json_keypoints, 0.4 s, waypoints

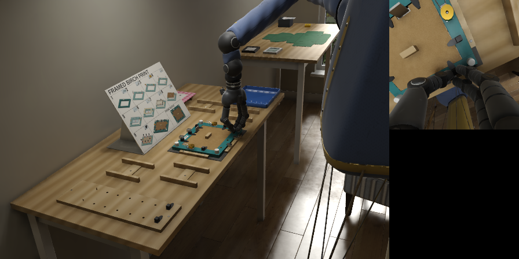R 501 -475 51, -1 0 -100, -69 -72 0, 1, tips 0 -13 177, 15 13 179, -15 6 176. Base. Camera 228 1042 773, 26 -87 -43, -96 -26 -6
{"arm": {"points": [502.0, -475.2, 170.9, 508.2, -467.4, 50.9, 494.0, -482.2, 51.0], "thumb": [0.0, -13.4, 176.7], "index": [15.2, 12.9, 178.9], "middle": [-15.2, 6.4, 176.3]}, "base": [0.0, 0.0, 0.000]}

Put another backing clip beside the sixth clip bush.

{"arm": {"points": [502.6, -474.8, 166.4, 508.7, -467.0, 46.4, 494.9, -481.5, 46.4], "thumb": [0.0, -8.7, 175.1], "index": [15.2, 4.6, 175.9], "middle": [-15.2, 6.5, 176.2]}, "base": [0.1, 0.1, 0.000]}
